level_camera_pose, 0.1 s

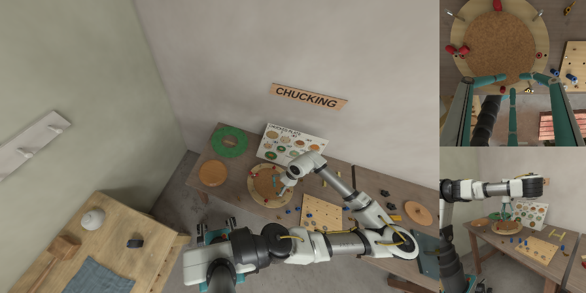R 342 876 246, -1 100 -7, 61 -4 -79, 35, tips 0 -24 200, 21 12 200, -21 12 200. Base. Head -10 58. Camera 1007, 0 85 53, 100 1 0
R585719311499600493561496421035t500500500i500500500m500500500 B500500500 E500500

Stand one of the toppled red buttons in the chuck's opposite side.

R582719317498600493526494404035
